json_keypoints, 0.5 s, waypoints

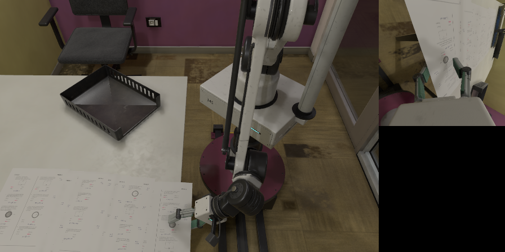R 602 161 757, 49 -52 -69, 47 -51 72, 58. Base. Camera 826 453 1623, -45 -48 -75, -71 70 -2
{"arm": {"points": [542.8, 224.1, 840.2, 583.6, 181.1, 728.8, 620.2, 141.2, 784.9]}, "base": [0.0, 0.0, 0.000]}

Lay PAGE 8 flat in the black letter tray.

{"arm": {"points": [532.5, 235.5, 844.7, 585.0, 179.1, 751.1, 600.4, 162.4, 775.8]}, "base": [0.1, 0.2, 0.000]}
